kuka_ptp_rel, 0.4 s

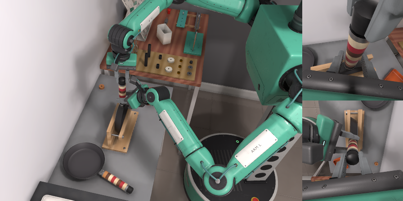R joints 104 7 -106 65 -71 83 -31, 690 16 352, 0 0 -100, 100 -7 0, 28. L joints 50 27 -58 102 -147 55 -152, 689 15 247, 66 -49 -57, -59 -80 1, 42. Torso joints 668. Base. Camera 660 837 1145, -8 -66 -74, -100 5 6

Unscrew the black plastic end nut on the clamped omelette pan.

R: PTP_REL {A1 -1.68, A2 0.52, A3 3.25, A4 0.30, A5 -3.14, A6 1.75, A7 -47.85}
R: GRIP(0.4)
L: PTP_REL {A1 0.04, A2 0.00, A3 0.01, A4 0.03, A5 0.03, A6 0.06, A7 0.01}
